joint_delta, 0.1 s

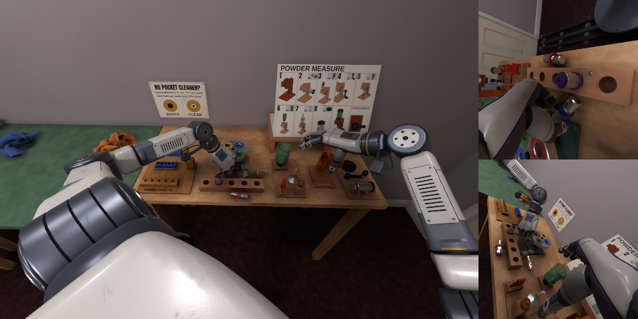R joints 58 2 -46 68 82 -69 -47, 577 149 1056, -1 34 -94, -1 94 34, 96, tips 15 -12 123, 21 106 124, 4 106 125, -13 107 122, -28 104 102. L joints 1 62 -9 93 85 -65 -98, 466 452 863, 35 24 -91, -1 97 25, 9, tips 15 -30 124, 15 -64 125, 7 -43 66, -10 -40 59, -21 -41 53. Torso joints 773. Base. Head 42 47. Camera 110 53 1484, 51 46 -73, 67 -74 0

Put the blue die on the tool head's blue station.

R500500500501500500501500 L509518511474554447511491t502478492i504523491m500500498r500499499l500499498 B500500500 E499500
